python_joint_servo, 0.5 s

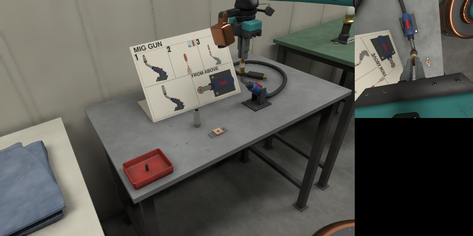R joints -8 3 89 0 88 -79, 679 90 235, 0 0 -100, -100 4 0, 8. Camera 33 687 577, 74 -37 -57, -49 -87 -8
arm.servo_j([-0.147, 0.048, 1.551, -0.005, 1.544, -1.387])
arm.gripper.move(0.008)

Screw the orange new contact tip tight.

arm.servo_j([-0.145, 0.047, 1.553, 0.002, 1.536, -0.135])
arm.gripper.move(0.000)
